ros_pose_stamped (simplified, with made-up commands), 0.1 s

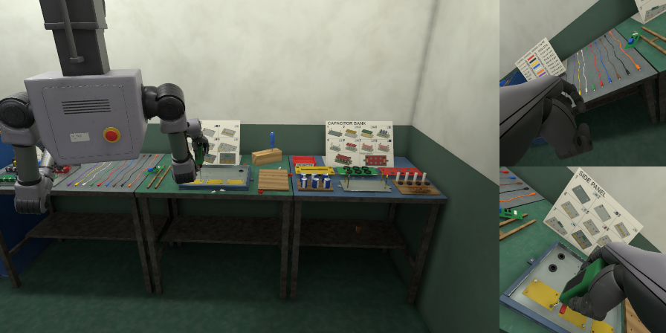R 569 -322 969, 0 0 -100, 96 -27 0, 35, tips 16 21 124, 23 71 125, 5 72 125, -13 68 121, -32 65 109. L 460 310 1007, 0 0 -100, -100 0 0, 9, tips 15 -30 108, 22 -63 110, 5 -44 74, -11 -40 66, -27 -38 59. Base. Camera -1051 -267 1599, 90 -19 -40, -21 -98 -1
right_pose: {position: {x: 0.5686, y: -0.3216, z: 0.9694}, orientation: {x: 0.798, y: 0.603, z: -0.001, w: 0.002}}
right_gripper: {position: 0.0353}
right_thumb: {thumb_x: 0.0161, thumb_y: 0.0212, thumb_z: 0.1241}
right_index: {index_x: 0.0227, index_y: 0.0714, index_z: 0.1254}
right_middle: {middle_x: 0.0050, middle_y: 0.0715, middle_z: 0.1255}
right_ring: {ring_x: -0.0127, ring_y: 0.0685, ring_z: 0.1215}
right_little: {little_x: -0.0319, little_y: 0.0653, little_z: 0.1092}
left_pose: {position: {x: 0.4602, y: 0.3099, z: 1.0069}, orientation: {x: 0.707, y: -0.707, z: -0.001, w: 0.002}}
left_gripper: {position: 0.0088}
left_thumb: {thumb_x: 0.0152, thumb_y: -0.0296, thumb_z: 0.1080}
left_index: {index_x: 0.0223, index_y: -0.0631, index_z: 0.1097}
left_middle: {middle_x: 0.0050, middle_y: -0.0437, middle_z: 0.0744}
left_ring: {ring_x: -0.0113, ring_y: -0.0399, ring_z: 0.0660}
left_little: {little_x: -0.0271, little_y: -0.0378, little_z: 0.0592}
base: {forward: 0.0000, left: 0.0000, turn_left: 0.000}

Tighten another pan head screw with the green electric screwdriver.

right_pose: {position: {x: 0.5675, y: -0.3207, z: 0.9644}, orientation: {x: 0.798, y: 0.603, z: -0.001, w: 0.001}}
right_gripper: {position: 0.0204}
right_thumb: {thumb_x: 0.0202, thumb_y: 0.0650, thumb_z: 0.1052}
right_index: {index_x: 0.0207, index_y: 0.0447, index_z: 0.1164}
right_middle: {middle_x: 0.0050, middle_y: 0.0556, middle_z: 0.1198}
right_ring: {ring_x: -0.0125, ring_y: 0.0635, ring_z: 0.1204}
right_little: {little_x: -0.0321, little_y: 0.0652, little_z: 0.1092}
left_pose: {position: {x: 0.4603, y: 0.3099, z: 1.0070}, orientation: {x: 0.707, y: -0.707, z: 0.000, w: 0.002}}
left_gripper: {position: 0.0087}
left_thumb: {thumb_x: 0.0151, thumb_y: -0.0294, thumb_z: 0.1080}
left_index: {index_x: 0.0225, index_y: -0.0622, index_z: 0.1096}
left_middle: {middle_x: 0.0050, middle_y: -0.0437, middle_z: 0.0745}
left_ring: {ring_x: -0.0113, ring_y: -0.0399, ring_z: 0.0661}
left_little: {little_x: -0.0272, little_y: -0.0371, little_z: 0.0588}
base: {forward: 0.0000, left: -0.0002, turn_left: 0.000}
